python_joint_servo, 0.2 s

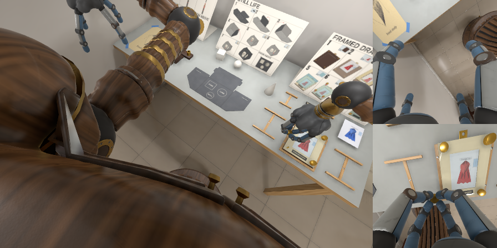R joints 64 82 -102 123 76 -84 -143, 553 -280 89, 0 0 -100, -91 -41 0, 18, tips 0 -19 178, 18 -1 178, 0 18 178, -20 0 179. L joints -2 80 67 106 -86 -115 -11, 501 639 317, 0 0 -100, 0 -100 0, 195, tips 0 110 179, 110 0 179, 0 -110 179, -110 0 179. Torso joints 320. Base. Camera 92 27 743, 38 20 -90, 45 -89 0
right.servo_j([1.111, 1.426, -1.784, 2.146, 1.325, -1.468, -2.499])
right.gripper.move(0.018)
right.move_thumb(0.000, -0.019, 0.178)
right.move_index(0.018, -0.001, 0.178)
right.move_middle(0.000, 0.018, 0.178)
right.move_ring(-0.020, 0.000, 0.179)
left.servo_j([-0.039, 1.391, 1.174, 1.847, -1.493, -2.000, -0.184])
left.gripper.move(0.195)
left.move_thumb(0.000, 0.110, 0.179)
left.move_index(0.110, 0.000, 0.179)
left.move_middle(0.000, -0.110, 0.179)
left.move_ring(-0.110, 0.000, 0.179)
torso.move(0.320)
base.move(0.000, 0.000, 0.000)

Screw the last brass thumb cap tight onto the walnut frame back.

right.servo_j([1.184, 1.440, -1.827, 2.198, 1.311, -1.445, -2.644])
right.gripper.move(0.003)
right.move_thumb(0.000, -0.008, 0.172)
right.move_index(0.001, -0.001, 0.169)
right.move_middle(0.000, 0.002, 0.169)
right.move_ring(-0.002, 0.000, 0.169)
left.servo_j([-0.039, 1.391, 1.174, 1.846, -1.493, -2.000, -0.183])
